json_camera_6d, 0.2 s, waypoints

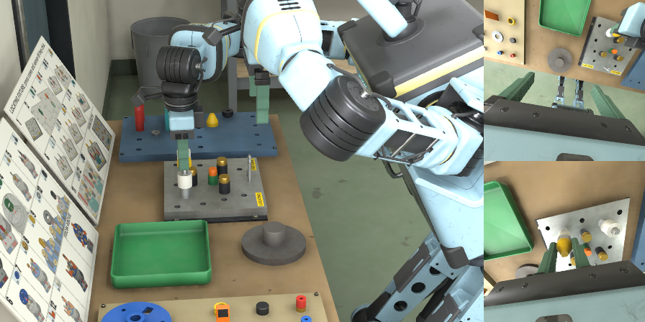R -119 -2 1649, 1 88 47, -9 -46 88, 29. L 30 -104 1436, 0 89 46, -9 -46 88, 110. Base. Camera 855, 0 -89 -46
{"right": {"position": [-0.119, -0.002, 1.649], "rotation": [-0.996, 0.051, -0.075, -0.090, -0.463, 0.882], "gripper": 0.029}, "left": {"position": [0.030, -0.104, 1.436], "rotation": [-0.996, 0.043, -0.075, -0.087, -0.463, 0.882], "gripper": 0.110}, "base": [0.000, 0.000, 0.000]}

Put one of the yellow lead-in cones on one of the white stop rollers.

{"right": {"position": [-0.119, 0.002, 1.650], "rotation": [-0.996, 0.051, -0.075, -0.090, -0.463, 0.882], "gripper": 0.001}, "left": {"position": [0.030, -0.104, 1.436], "rotation": [-0.996, 0.043, -0.075, -0.087, -0.463, 0.882], "gripper": 0.110}, "base": [0.000, 0.000, 0.000]}
